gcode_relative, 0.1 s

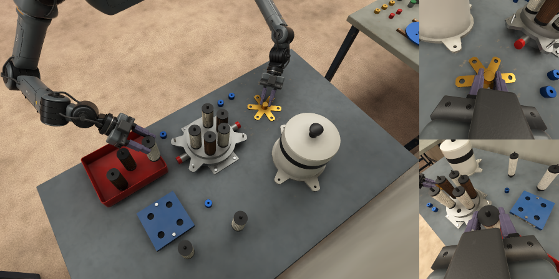R 461 -257 206, 64 51 -57, 62 -78 0, 42. L 516 266 30, 44 -69 -57, -84 -54 0, 25. Base. Camera 913 -360 994, -38 30 -88, 63 78 -1

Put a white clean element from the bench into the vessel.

T1 G91 G1 X-5.1 Y23.1 Z-0.7 A0.2 B0.0 C1.8 S32.6
T2 G91 G1 X0.0 Y0.0 Z0.0 A0.0 B0.0 C0.0 S0.0
